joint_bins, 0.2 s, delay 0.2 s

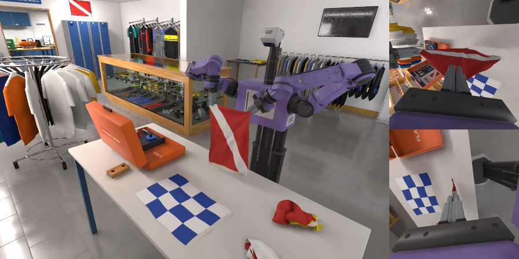R joints 122 48 90 113 -15 -128 28, 395 -147 413, 0 1 -100, -100 6 0, 3. L joints 170 43 28 121 12 -62 33, 396 91 420, -1 -67 -74, 13 73 -67, 6. Torso joints 825. Base. Camera 1297 604 776, -65 -64 -41, -71 71 2

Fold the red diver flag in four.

128 128 128 128 128 128 128 4 128 128 128 128 128 128 128 0 128 128 128 128
